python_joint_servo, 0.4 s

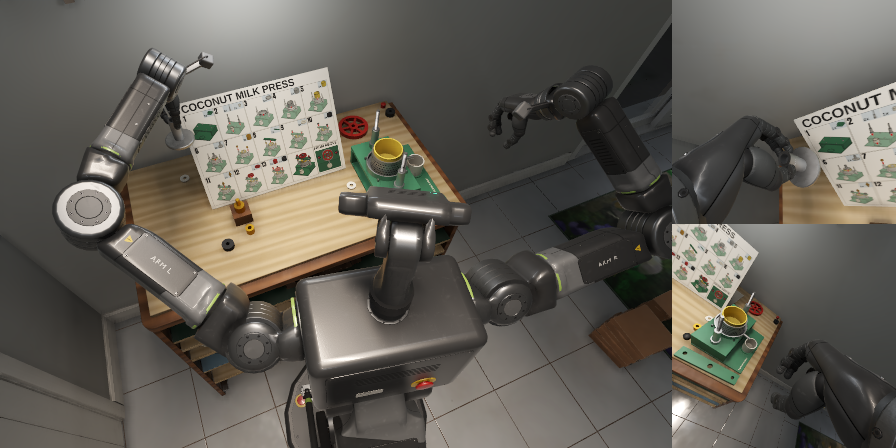R joints 149 81 -104 113 100 -91 24, 366 -369 320, 0 0 -100, 98 18 0, 28, tips 15 25 124, 24 68 125, 7 68 125, -10 40 66, -22 40 59. L joints 135 45 -121 77 86 -78 58, 579 372 297, 0 1 -100, -85 -52 0, 15, tips 15 -32 125, 24 -61 126, 6 -62 125, -10 -42 56, -22 -42 51. Torso joints 293. Base. Camera -229 139 977, 54 -12 -83, -19 -98 1
right.servo_j([2.595, 1.413, -1.811, 1.968, 1.752, -1.589, 0.414])
right.gripper.move(0.028)
right.move_thumb(0.015, 0.025, 0.124)
right.move_index(0.024, 0.068, 0.125)
right.move_middle(0.007, 0.068, 0.125)
right.move_ring(-0.010, 0.040, 0.066)
right.move_little(-0.022, 0.040, 0.059)
left.servo_j([2.361, 0.791, -2.111, 1.352, 1.503, -1.366, 1.016])
left.gripper.move(0.015)
left.move_thumb(0.015, -0.032, 0.125)
left.move_index(0.024, -0.061, 0.126)
left.move_middle(0.006, -0.062, 0.125)
left.move_ring(-0.010, -0.042, 0.056)
left.move_little(-0.022, -0.042, 0.051)
torso.move(0.293)
base.move(0.000, 0.000, 0.000)

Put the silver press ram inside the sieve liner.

right.servo_j([2.594, 1.415, -1.812, 1.970, 1.751, -1.588, 0.414])
right.move_thumb(0.014, 0.025, 0.124)
right.move_little(-0.021, 0.040, 0.059)
left.servo_j([2.360, 0.661, -2.062, 1.463, 1.548, -1.388, 1.169])
left.gripper.move(0.000)
left.move_thumb(0.017, -0.048, 0.119)
left.move_index(0.022, -0.050, 0.122)
left.move_middle(0.006, -0.055, 0.122)
left.move_ring(-0.011, -0.042, 0.056)
left.move_little(-0.021, -0.041, 0.051)
